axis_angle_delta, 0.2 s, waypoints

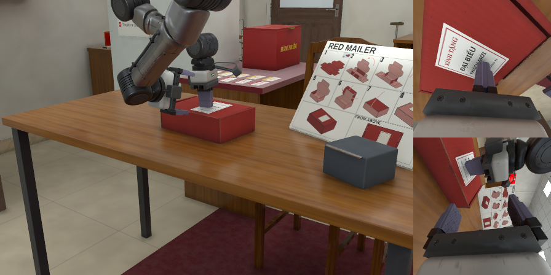R 111 -164 956, 93 26 -26, 25 7 97, 94. L 231 -88 893, 2 -6 -100, -82 -57 2, 0. Base. Camera -450 -1162 1208, 51 80 -32, 84 -54 -1

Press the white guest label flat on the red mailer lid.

right position: 0.0 0.0 0.0; rotation: -0.82 -0.19 -0.54 0.1
left position: -1.3 -0.4 -0.8; rotation: -0.86 -0.50 0.11 0.1; gripper: 0.0
base: 0.0 0.0 0.0
